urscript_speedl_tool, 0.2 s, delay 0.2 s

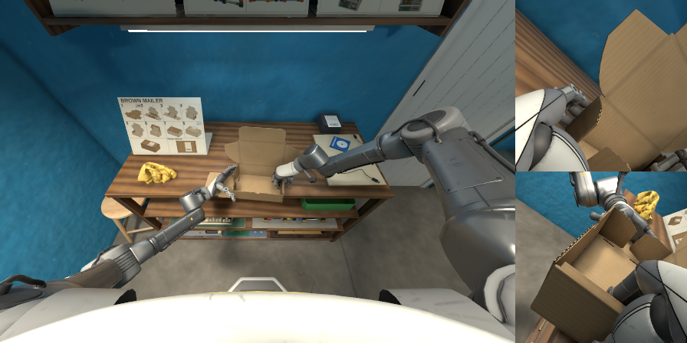R 115 702 452, 0 100 0, -100 0 8, 9, tips 16 37 135, 25 61 135, 6 62 135, -11 64 131. L -87 683 459, 100 8 -4, -4 -1 -100, 104, tips 6 39 114, 25 -142 112, 7 -140 116, -12 -136 115. Base. Head 0 52. Camera 1543, 0 79 61, 100 0 0

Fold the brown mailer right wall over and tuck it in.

speedl(in_tool([0.000, 0.000, 0.000, 0.00, 0.00, 0.00]), a=5) # right
rq_move(255) # right
set_thumb([0.000, 0.000, 0.000]) # right
set_index([0.000, 0.000, 0.000]) # right
set_middle([0.000, 0.000, 0.000]) # right
set_ring([0.000, 0.000, 0.000]) # right
speedl(in_tool([0.002, -0.004, 0.002, 0.00, 0.00, 0.00]), a=5) # left
rq_move(0) # left
set_thumb([0.000, 0.000, 0.000]) # left
set_index([0.000, 0.000, 0.000]) # left
set_middle([0.000, 0.012, 0.008]) # left
set_ring([0.000, 0.000, 0.000]) # left
set_base([0.000, 0.000, 0.00])
set_head([0.00, 0.00])
